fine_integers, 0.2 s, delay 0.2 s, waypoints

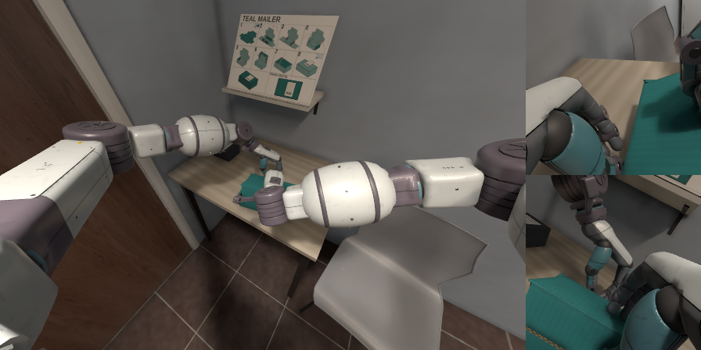R 646 133 897, 33 12 -94, 94 3 33, 48, tips 21 23 153, 30 91 155, 7 92 155. L 788 165 838, -23 -15 -96, -50 87 -2, 8, tips 21 -44 153, 30 -72 154, 6 -72 155. Base. Head 18 44. Camera 203 24 1426, 69 22 -69, 30 -95 0
64640,13289,89703,20294,21323,4729,4800,2136,2308,15309,3020,9062,15471,655,9235,15465,78752,16544,83800,7396,-27716,1301,767,2088,-4388,15293,2982,-7217,15447,588,-7174,15455,0,0,0,3061,7639

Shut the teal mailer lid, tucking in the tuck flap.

63951,13984,88518,21302,22548,2725,3069,2132,2893,15316,2955,9083,15488,562,9108,15440,78897,16598,83768,7509,-27728,1305,797,2093,-4363,15299,2976,-7227,15447,589,-7196,15427,-5,3,0,3034,7670
